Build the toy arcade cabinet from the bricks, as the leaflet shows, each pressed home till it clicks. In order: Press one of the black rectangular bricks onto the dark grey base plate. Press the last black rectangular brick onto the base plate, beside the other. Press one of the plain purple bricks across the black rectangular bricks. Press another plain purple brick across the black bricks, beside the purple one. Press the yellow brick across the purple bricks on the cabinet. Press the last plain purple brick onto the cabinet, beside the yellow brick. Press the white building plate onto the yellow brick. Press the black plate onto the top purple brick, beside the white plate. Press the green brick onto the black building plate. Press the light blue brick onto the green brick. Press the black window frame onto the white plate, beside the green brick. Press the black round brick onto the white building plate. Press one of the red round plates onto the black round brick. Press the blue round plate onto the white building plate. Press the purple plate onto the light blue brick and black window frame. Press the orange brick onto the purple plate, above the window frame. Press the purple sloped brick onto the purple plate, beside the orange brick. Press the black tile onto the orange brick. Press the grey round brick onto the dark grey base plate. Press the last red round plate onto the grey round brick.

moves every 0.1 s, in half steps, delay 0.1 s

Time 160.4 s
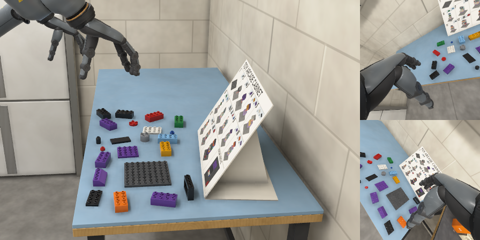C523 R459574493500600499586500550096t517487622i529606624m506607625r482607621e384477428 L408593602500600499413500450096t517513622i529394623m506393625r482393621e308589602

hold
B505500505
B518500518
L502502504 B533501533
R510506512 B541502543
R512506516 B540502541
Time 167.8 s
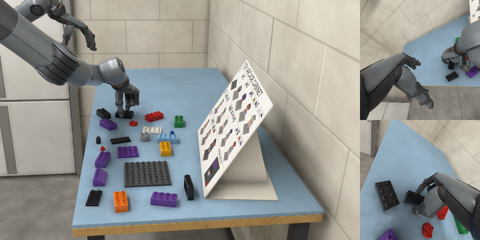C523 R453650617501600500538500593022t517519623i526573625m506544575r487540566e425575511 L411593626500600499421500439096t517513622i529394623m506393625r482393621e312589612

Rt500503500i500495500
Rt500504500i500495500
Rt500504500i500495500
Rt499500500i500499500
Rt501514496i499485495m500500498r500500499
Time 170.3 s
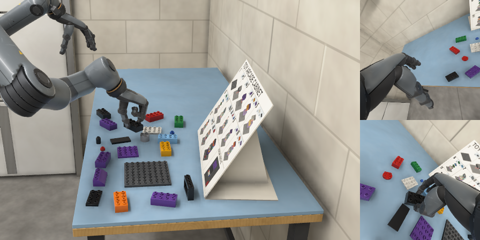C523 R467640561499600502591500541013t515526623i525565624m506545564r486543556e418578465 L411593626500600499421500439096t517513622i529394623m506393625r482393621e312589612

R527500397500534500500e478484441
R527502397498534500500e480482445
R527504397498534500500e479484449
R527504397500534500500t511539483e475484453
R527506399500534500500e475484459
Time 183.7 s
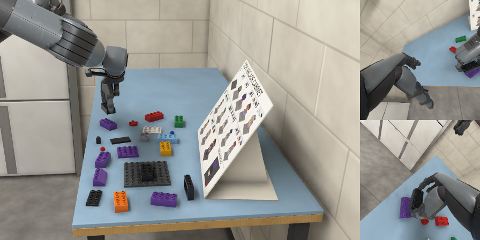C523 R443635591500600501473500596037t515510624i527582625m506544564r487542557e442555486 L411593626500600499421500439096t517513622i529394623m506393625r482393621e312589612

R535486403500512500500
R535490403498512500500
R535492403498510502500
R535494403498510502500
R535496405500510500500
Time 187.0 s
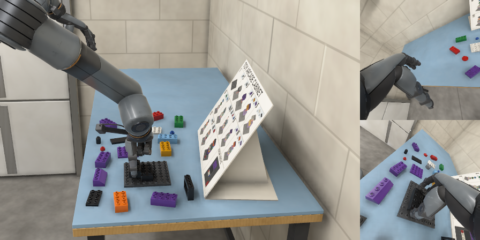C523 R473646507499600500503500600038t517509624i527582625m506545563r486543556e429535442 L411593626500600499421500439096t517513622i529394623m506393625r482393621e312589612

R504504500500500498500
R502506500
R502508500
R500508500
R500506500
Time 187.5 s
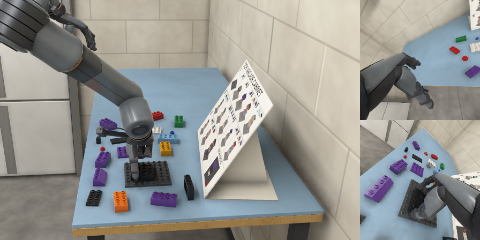C523 R474647507500600500503500600037t515510624i527582625m506545563r486543556e429537442 L411593626500600499421500439096t517513622i529394623m506393625r482393621e312589612

hold
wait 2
R500504498
R502504496t509543489
hold
R502504500
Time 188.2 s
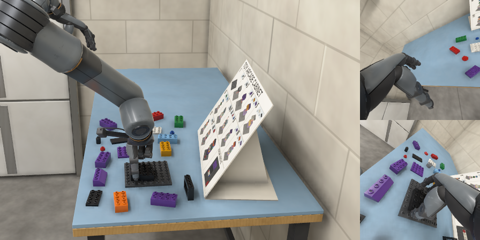C523 R475647506500600500503500600038t517509624i527582625m506545563r486543556e429537443 L411593626500600499421500439096t517513622i529394623m506393625r482393621e312589612

R500502502
R498502502
R496502500
R496502498
hold
R498504498
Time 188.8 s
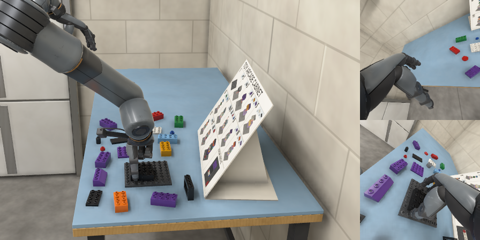C523 R474647507501600500503500600038t517509624i527582625m506545563r486543556e429537442 L411593626500600499421500439096t517513622i529394623m506393625r482393621e312589612

R500510500
R500516500498500500500
R498522500
R498528498498500502500
R498530498498500502500t503543489
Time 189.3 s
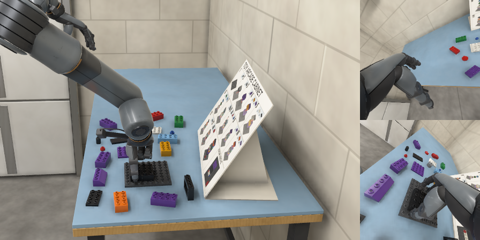C523 R474649507501600499503501600038t517509624i527581625m506545563r486543556e429538443 L410593626500600499421500439096t517513622i529394623m506393625r482393621e312589612

R496530498
R496532496498500500500
hold
hold
hold
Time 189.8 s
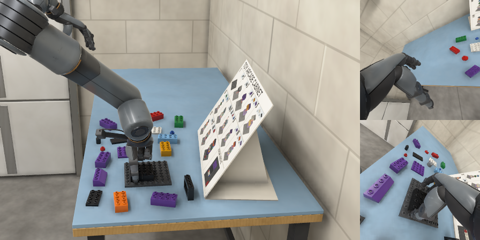C523 R474649507501600499504501600038t515508623i527580624m506545563r486543556e429538443 L410593626501600499421500439096t517513622i529394623m506393625r482393621e312589612

R498516496t502523498i498479497
R498502494t500501500i500500501
R498500496t500499500i500501500
Rt500498500i500501500
Rt500498500i500501500
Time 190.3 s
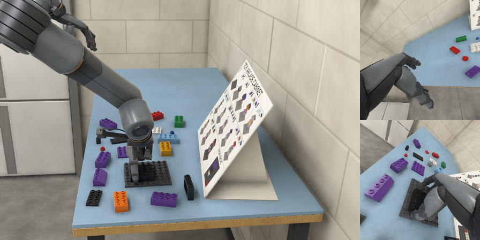C523 R474649507500600498503502600042t515506623i527583625m506545563r486543556e429537443 L411593626500600499421500439096t517513622i529394623m506393625r482393621e312589612

R498494500t500498500i500501500
R500472502500498500500t501494500i500507500m500499504r500499504
R498450510500494500500t502491500i501512500m500498507r500497506
R485448540500488500500m500499508r500498507
R472460573500480500500m500500507r500499506e516488518
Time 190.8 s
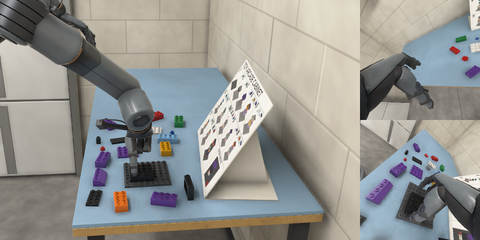C523 R472640510501600498498502600056t516497623i528594625m506543570r487540562e429531442 L411593626500600499421500439096t517513622i529394623m506393625r482393621e312589612

R465472591500478500500m500500505r500500504e523502527
R465482597500480500500t500501500m500500503r500500503
R465488597502482500500
R465492595502484500500
R463494595500484500500
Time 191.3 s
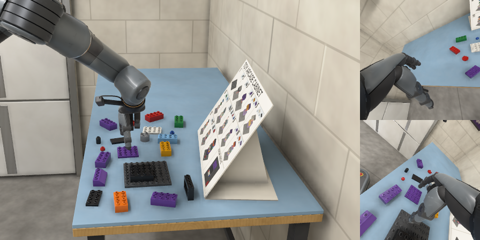C523 R463635536501600499479502598056t517497623i528595625m506544575r487540567e435536450 L411593626500600499421500439096t517513622i529394623m506393625r482393621e312589612

R463496597500482500500
R463498597502482500500
R465500597502484500500e522534563
R465502595500484500500e520530569
R463502595500484500500e516534576
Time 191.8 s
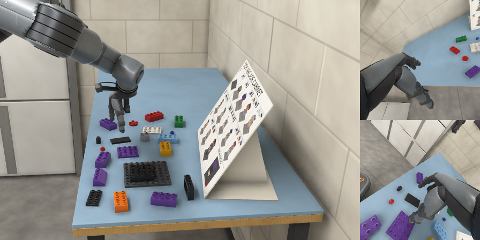C523 R453635563500600499464501593056t517497623i528595625m506544575r487540567e441546467 L411593626500600499421500439096t517513622i529394623m506393625r482393621e312589612

R463504593502484500500e510534576
R467506591502484500500
R470508581502484500500
R472508571502486500500
R480510555502488500500
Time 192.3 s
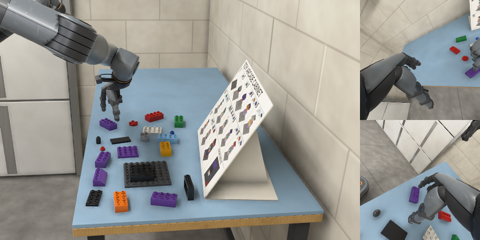C523 R444637587500600500450500587056t516497623i528595625m506544575r487540567e442554487 L411593626500600499421500439096t517513622i529394623m506393625r482393621e312589612

R483512542500490500500
R489510530500492500500
R493508518500494500500
R496504508502496498500
hold
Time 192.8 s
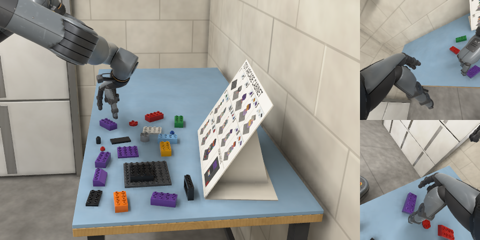C523 R441640594500600500444500583056t516497623i528595625m506544575r487540567e441557496 L411593626500600499421500439096t517513622i529394623m506393625r482393621e312589612

R500500500500500500500
R500500500
hold
hold
hold
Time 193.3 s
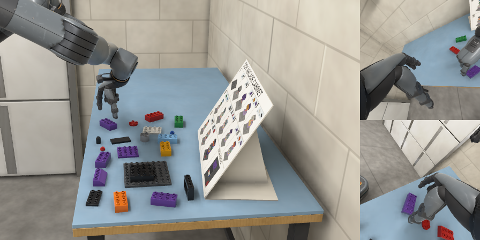C523 R441640594500600500444500583056t516497623i528595625m506544575r487540567e441557496 L411593626500600499421500439096t517513622i529394623m506393625r482393621e312589612

R500516498
R502530498
R500536498
R500534500
R500530500
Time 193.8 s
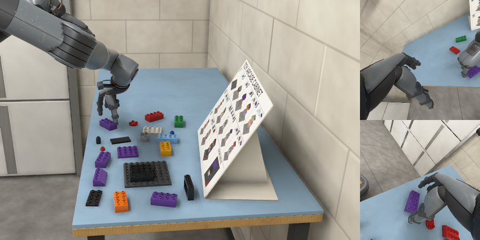C523 R442647594500600500444500583056t516497623i528595625m506544575r487540567e438561498 L411593626500600499421500439096t517513622i529394623m506393625r482393621e312589612

R500522500
R500516500
R500510500
hold
hold
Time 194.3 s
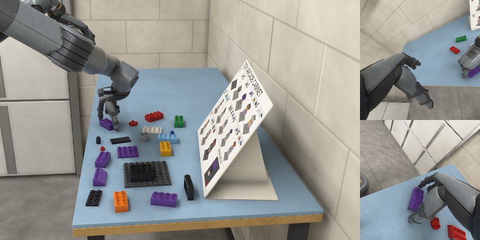C523 R442651594500600500444500583056t516497623i528595625m506544575r487540567e437563500 L411593626500600499421500439096t517513622i529394623m506393625r482393621e312589612

hold
Rt500506500i499494500
hold
Rt500506500i499494500
Rt500506500i499494500
Rt500506500i499494500
Rt500505500i499494500
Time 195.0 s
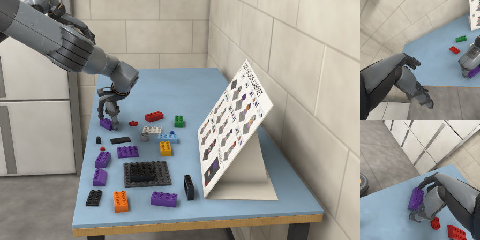C523 R442651594500600500444500583043t517505623i527586625m506544575r487540567e437563500 L411593626500600499421500439096t517513622i529394623m506393625r482393621e312589612

Rt500504500i499495500
Rt500507500i499493500
Rt501523498i498478497m500500498r500500498
Rt503538493i497464491m500500497r500500497
Rt505542490i497460488m500500497
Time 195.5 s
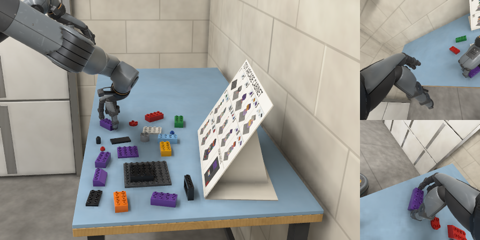C523 R442651594500600500444500583037t514509623i527582625m506544573r487540565e437563500 L411593626500600499421500439096t517513622i529394623m506393625r482393621e312589612

Rt506543490i496459487m500500497r500500497
Rt508542489m500500497r500500497
Rm500500497r500500497
Rt510542489m500500497r500500497
R502490492500496500500e508490494
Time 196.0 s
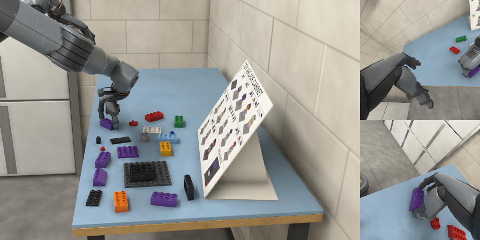C523 R442651594500600500444500583036t513511623i527582625m506544568r487540560e437563500 L411593626500600499421500439096t517513622i529394623m506393625r482393621e312589612

R507470480500488500500m500500497r500501497e515478482
R519460455500480500500e519474465
R528464429500476500500e517474452
R536472411500474502500t509542489i497458486m500501498r500501499
R537478405500474502500
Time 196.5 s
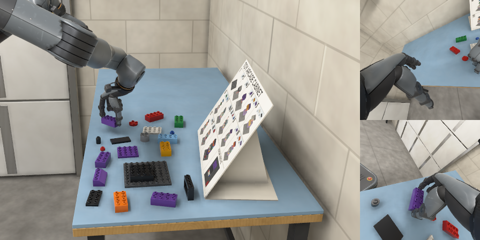C523 R447642579501600501430500571036t514510623i527582625m506544565r487542557e441556489 L411593626500600499421500439096t517513622i529394623m506393625r482393621e312589612

R537484405498474500500
R539488405498476500500
R537490407498476502500e503476458
R539490405498476502500e503476464
R539492403498476500500e499480464
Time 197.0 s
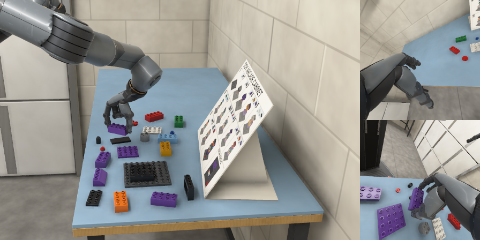C523 R458638553500600500415500553037t515510624i527582625m506545564r487542557e442550475 L411593626500600499421500439096t517513622i529394623m506393625r482393621e312589612

R539496403498476500500e497482466
R539496405498476500500e497484472
R539498405498478500500e497486474
R537500405498478500500e497486478
R537502407498476500500
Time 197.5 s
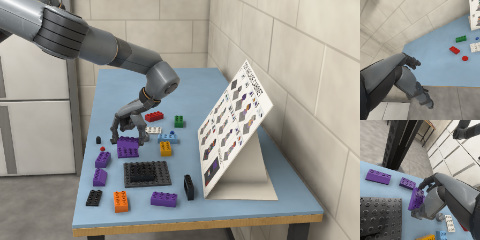C523 R468637527501600500406501533037t515510624i527582625m506545564r487542557e441546467 L411593626500600499421500439096t517513622i529394623m506393625r482393621e312589612

R536502415498478500500
R530504425498480500500
R524506437498482500500
R519508451498484500500t509542489r500501499
R515510464500486500500
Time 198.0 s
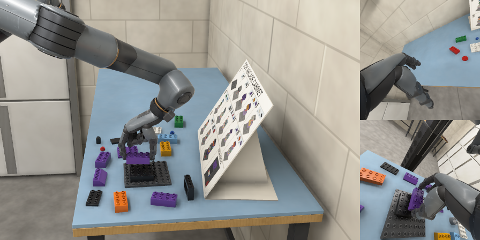C523 R476639507500600500401500514037t515510624i527582625m506545564r486542557e440545465 L411593626500600499421500439096t517513622i529394623m506393625r482393621e312589612

R511510474500488500500
R506508486498492500500
hold
hold
hold
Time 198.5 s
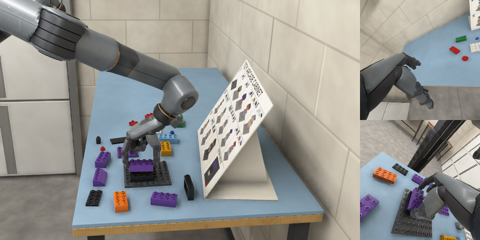C523 R478640504500600499400500508037t517510624i527582625m506545564r486543556e440547466 L411593626500600499421500439096t517513622i529394623m506393625r482393621e312589612

hold
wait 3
R500500500500496500500
R500500500502492500500
R500504502502492500500
R500508502500492500500
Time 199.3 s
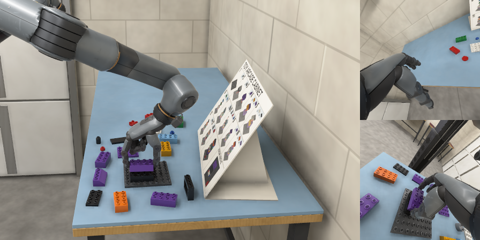C523 R478640504500600500400500505037t517510624i527582625m506545564r486543556e440547466 L411593626500600499421500439096t517513622i529394623m506393625r482393621e312589612

R500508500
R500508500
R500510500
R498510500
hold
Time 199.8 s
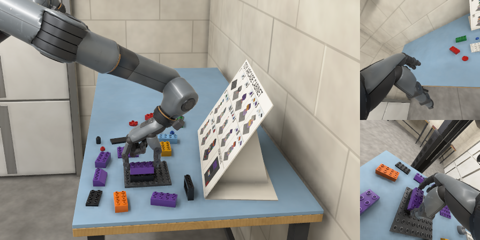C523 R478643504500600500400500502037t517510624i527582625m506545564r486543556e440549468 L411593626500600499421500439096t517513622i529394623m506393625r482393621e312589612

hold
R500504500
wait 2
R500502500
R498502500
R500502498
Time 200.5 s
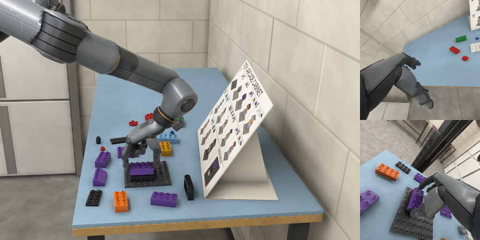C523 R478643504500600500400500502037t517510624i527582625m506545564r486543556e440549468 L411593626500600499421500439096t517513622i529394623m506393625r482393621e312589612

hold
R502502498
R504502500
R502502502
R498502502
hold
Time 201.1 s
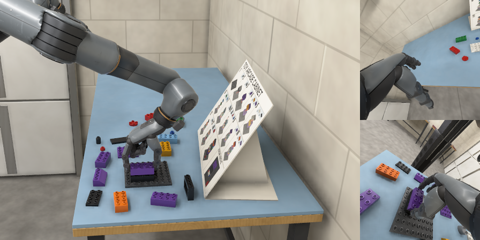C523 R478643504500600500400500502037t517510624i527582625m506545564r486543556e440549468 L411593626500600499421500439096t517513622i529394623m506393625r482393621e312589612

R500502498
R500508498
R498514498500500498500
R498520498
R500526498500500498500
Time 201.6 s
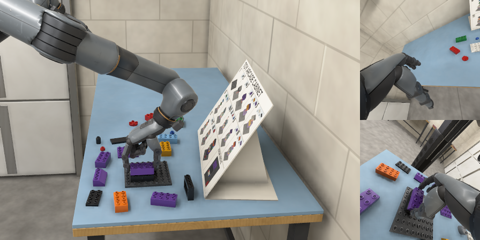C523 R478644504501600500400501502037t517509624i527582625m506545564r486543556e440549468 L410593626500600499421500439096t517513622i529394623m506393625r482393621e312589612

R500530498e498508508
R500530500t503543489i496459487e498506510
R500530500502502500500
R500530498502500500500
hold
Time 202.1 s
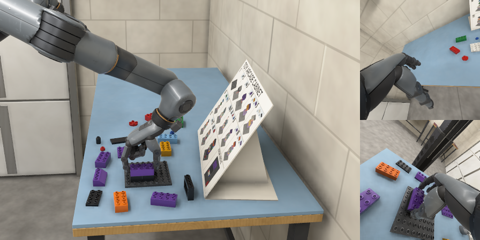C523 R478645504503600500400503503037t515509623i527581624m506545564r486543556e440549469 L410593626501600499421500439096t517513622i529394623m506393625r482393621e312589612

hold
R500528500
hold
R500526500t504533494i498469493
R500514500t501512499i499489499
R500502500t500499500i500501500
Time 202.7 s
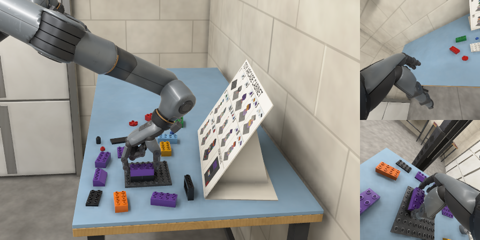C523 R478645504503600500400503503038t515509623i527581624m506545564r486543556e440549468 L410593626500600499421500439096t517513622i529394623m506393625r482393621e312589612

R502500500t500499500
Rt500499500i500501500
Rt500499500i500501500
R498494500500502498500t500495500i500505500m500500502r500499502
R500470500500510500500t501490500i501511500m500499505r500499505
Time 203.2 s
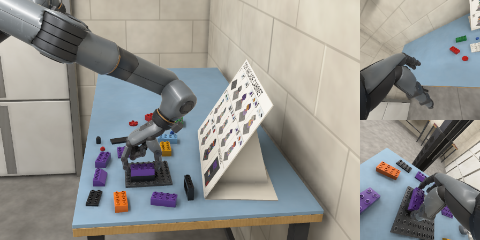C523 R478645504503600500400503502043t515505623i527584624m506545564r486543556e440548467 L411593626500600499421500439096t517513622i529394623m506393625r482393621e312589612

R504444500500522500500t502490500i501512500m500500506r500499505
R510436496500540500500t502494500i501507500m500500506r500499505
R516440494500554502500t501499500m500500506r500499505
R520448493502562502500r500499504
R524458493502564502500r500499503e491464468
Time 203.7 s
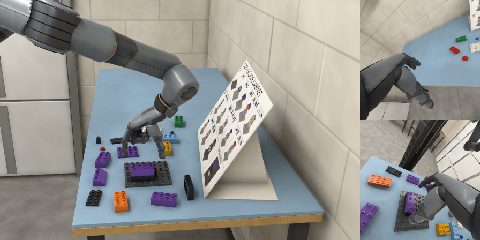C523 R480630503503600499407503536058t517496623i528596625m506544573r487541564e439539457 L411593626500600499421500439096t517513622i529394623m506393625r482393621e312589612

R526466493502564502500m500500501
R528470495502562500500r500500501
R526474493500562500500r500500501
R528474495502562500500
R526478495502562500500
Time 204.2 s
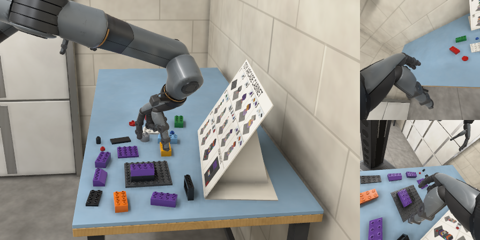C523 R488621502501600498444502583057t517496623i528596625m506544574r487540567e435530449 L411593626500600499421500439096t517513622i529394623m506393625r482393621e312589612

R526482495502564500500
R526484497502564500500
R524484497502562500500
R522486497502562500500e488460486
R522488497500562500500
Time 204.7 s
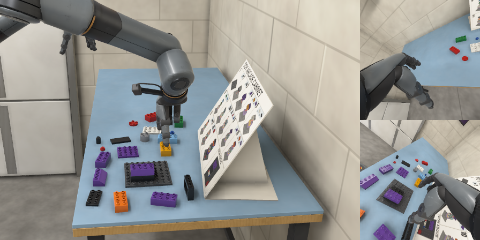C523 R495616501500600499502501600057t517496623i528596625m506544574r487540567e430521443 L411593626500600499421500439096t517513622i529394623m506393625r482393621e312589612

R522488497500562500500
R518492497500562500500
R514492498500554500500
R510494498502542498500
R510496498500538498500
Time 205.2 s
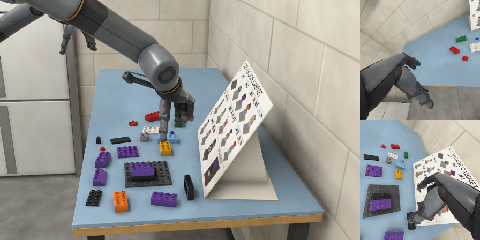C523 R500614500499600499555501584057t517496623i528596625m506544574r487540567e427513441 L411593626500600499421500439096t517513622i529394623m506393625r482393621e312589612

R510496498500538500500
R506496500502536500500
R504498498502534498500
R506498498500538498500
R508498494500550500500e492518488
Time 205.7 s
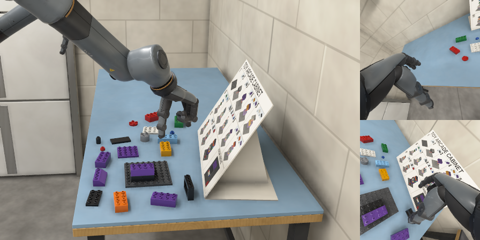C523 R502613499499600499580501561057t517496623i528596625m506544574r487540567e425513439 L411593626500600499421500439096t517513622i529394623m506393625r482393621e312589612

R508498492502560500500
R504500488502564498500
R500502486502562498500
R487514470502554500500
R475528455500546500500
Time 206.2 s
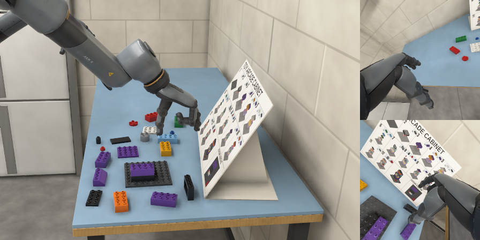C523 R502613496500600501600500509057t517496623i528596625m506544574r487540567e424517437 L411593626500600499421500439096t517513622i529394623m506393625r482393621e312589612

R466546439500538500500
R464562431500530500500
R474570437500526500500
R487570450500524500500
R493564466500520500500
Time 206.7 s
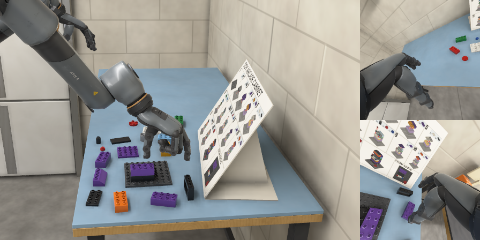C523 R495628479500600500597500478057t517496623i528596625m506544574r487540567e423523435 L411593626500600499421500439096t517513622i529394623m506393625r482393621e312589612

R497552480500514500500
R500540490
R500526496498502498500
R500512498
R500504500500500500500
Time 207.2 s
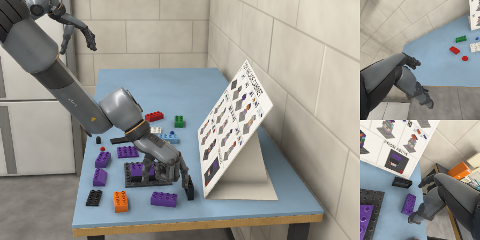C523 R494640475500600500595500469057t517496623i528596625m506544574r487540567e423531435 L411593626500600499421500439096t517513622i529394623m506393625r482393621e312589612

hold
hold
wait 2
R498500500
R498512500
R500526502e506520508
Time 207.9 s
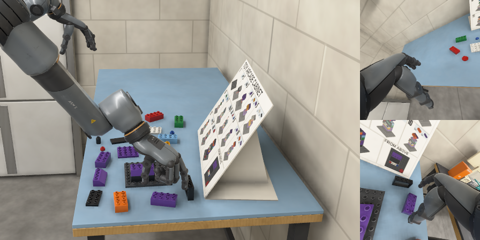C523 R494641475500600500595500469057t517496623i528596625m506544574r487540567e422532435 L411593626500600499421500439096t517513622i529394623m506393625r482393621e312589612

R500534502e504526508
R500532502
R498528500
R500522500
R500514500
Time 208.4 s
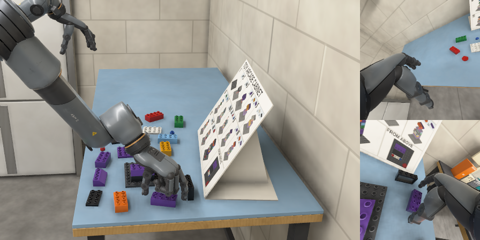C523 R494649475500600500595500469057t517496623i528596625m506544574r487540567e423539437 L411593626500600499421500439096t517513622i529394623m506393625r482393621e312589612

R500508500
R500504500
hold
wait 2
Rt500506500i499493500
hold
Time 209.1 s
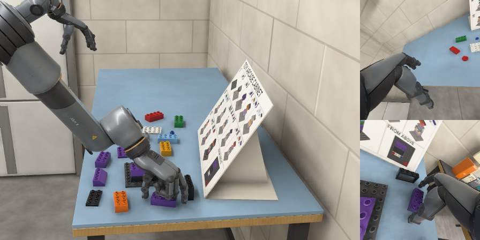C523 R494650476500600500595500469055t517498623i528594625m506544574r487540567e423541437 L411593626500600499421500439096t517513622i529394623m506393625r482393621e312589612

Rt500506500i499494500
Rt500506500i499494500
Rt500506500i499494500
Rt500506500i499494500
Rt500505500i500494500
